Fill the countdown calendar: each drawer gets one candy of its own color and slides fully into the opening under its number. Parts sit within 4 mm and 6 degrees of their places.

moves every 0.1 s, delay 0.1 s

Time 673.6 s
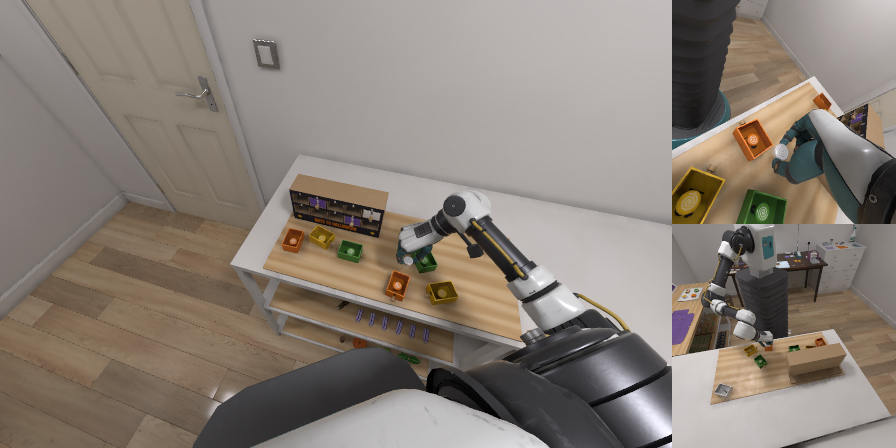C552 R552661344501600500400501492010t515529624i516566625m506544567r490541560l479540554e597609273

B481458522
B481458522
B482460522
B482461521
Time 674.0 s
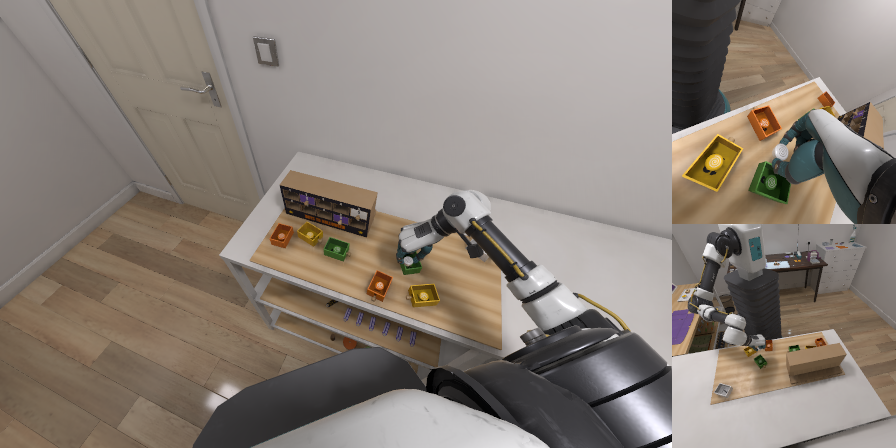C552 R552661344500600500400500492010t515529624i516566625m506544567r490541560l479540554e597609273

B482463520
B483464519
B484466519
B485467518
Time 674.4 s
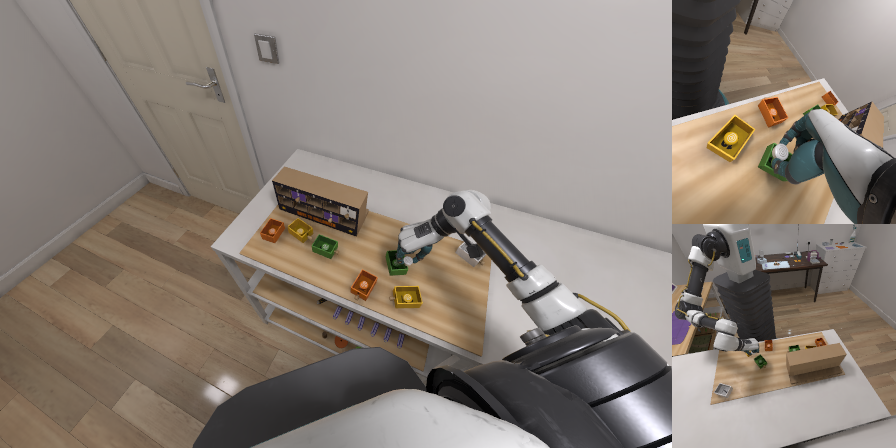C552 R551661344501600500400501492010t515529624i516566625m506544567r490541560l479540554e597609273

B486470516
R499499500 B487472515
B488475514
B489477512
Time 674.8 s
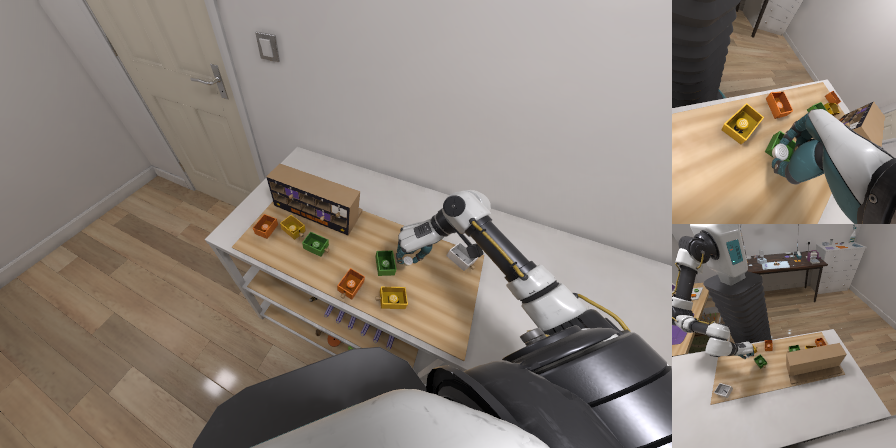C552 R551661344500600500400500492010t515529624i516566625m506544567r490541560l479540554e596609273

B490480511
B492483509
B493486507
B495489506
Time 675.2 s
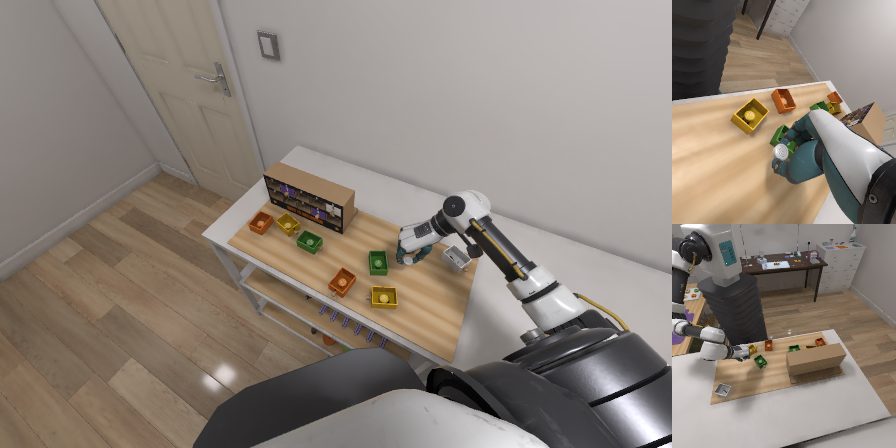C552 R551661344500600500400500492010t515529624i516566625m506544567r490541560l479540554e596609273

B496492505
hold
hold
hold
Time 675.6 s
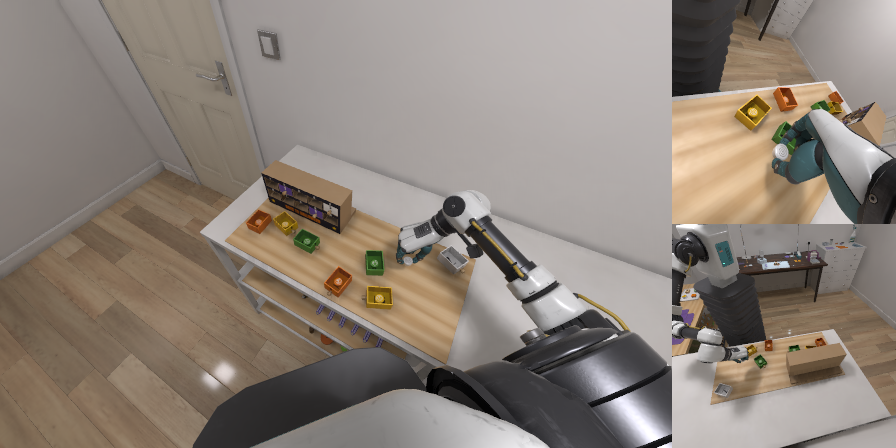C552 R551661344500600500400500492010t515529624i516566625m506544567r490541560l479540554e596609273

R509500504499503500500
R523503508499507499500t501505499r499501499l500500499
R539505512498512499500
R547506514499515499500
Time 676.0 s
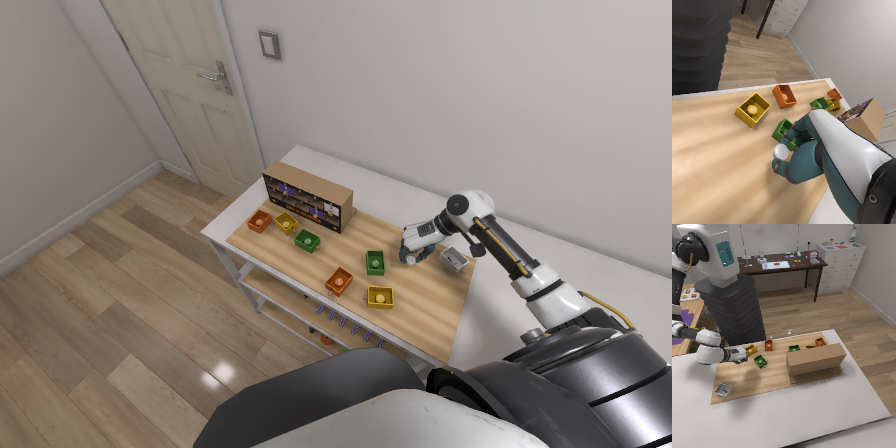C552 R556662345501600499400501496010t515529624i516566625m506544567r490541560l479540554e599607273

R554506516500519500500
R556507517500521500500
R555508516501521500500
R548510514502519500500
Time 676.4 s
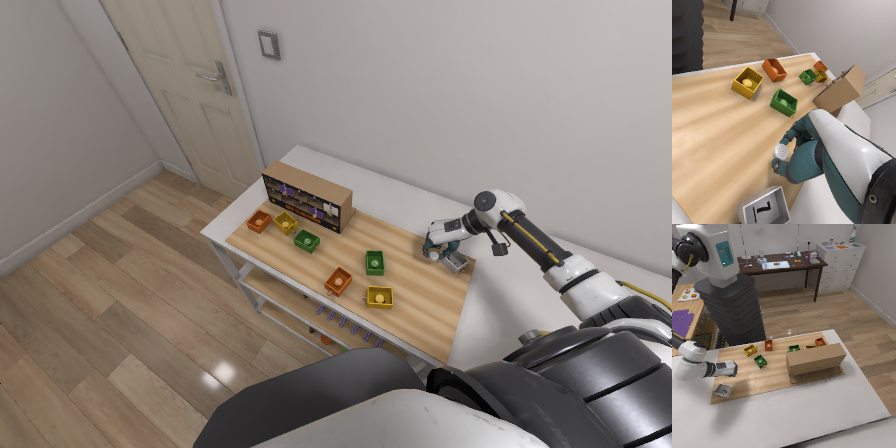C552 R575665351501600498402501519010t516529624i516566625m506544567r490542559l478540554e606597274

R537512509502515500500
R524512506502510500500
R511507503
hold
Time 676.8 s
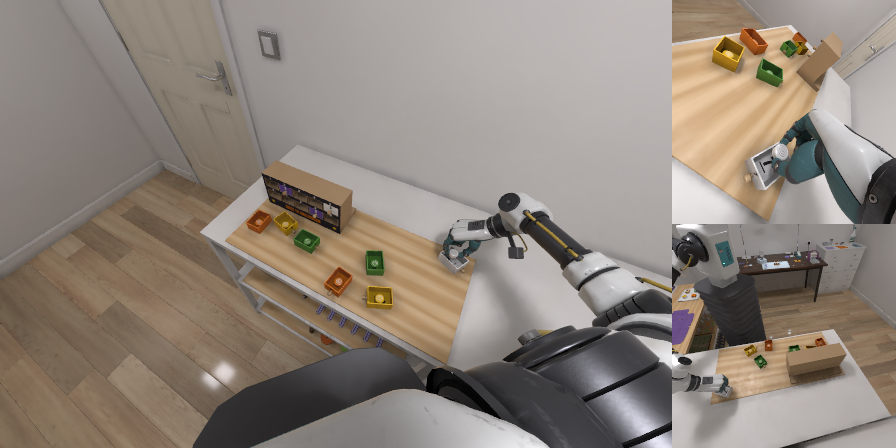C552 R591670355499600500408500539010t516529624i516566625m506543567r490542559l478540554e608594274

R499499499500500499500
hold
hold
R501500498500501500500
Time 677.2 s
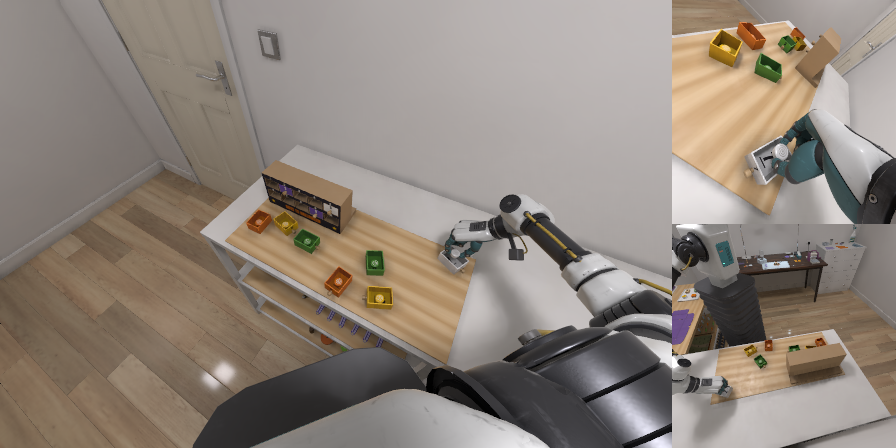C552 R592671356500600500408500540010t516529624i516566625m506544567r490542559l478540554e608595274

R503503497
R502508497
R500513498
R499514499
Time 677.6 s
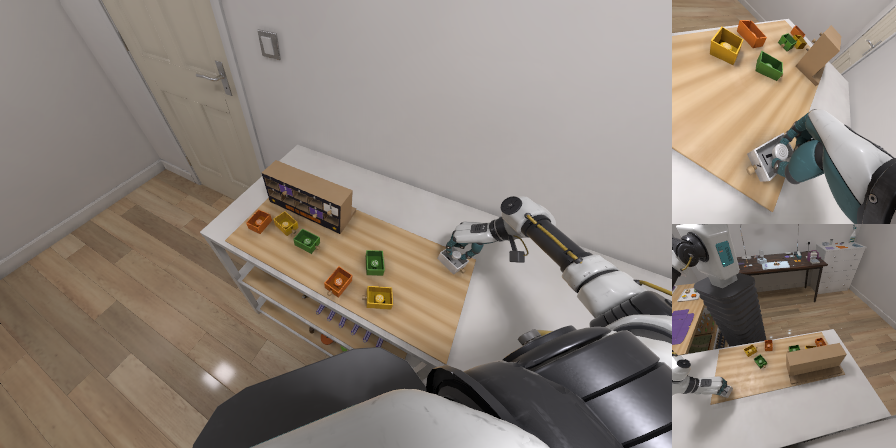C552 R593673355500600500409500541010t516529624i516566625m506543567r490542559l478540554e607595274

R499511500
R499505500500500499500
hold
hold
